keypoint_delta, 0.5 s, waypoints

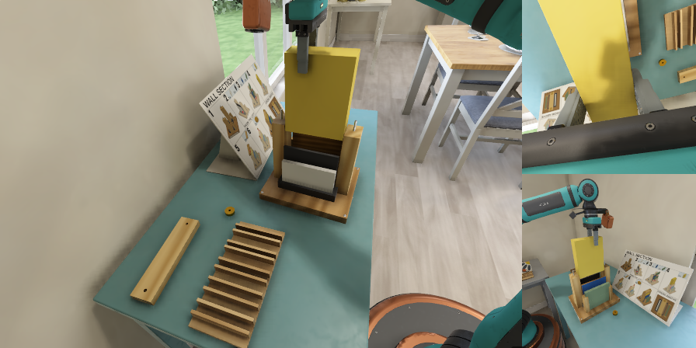R 88 202 584, 1 100 0, -41 0 -91, 52. Camera 581, -5 67 74, 100 7 0

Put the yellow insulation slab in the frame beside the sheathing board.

R500625500497500493503500505
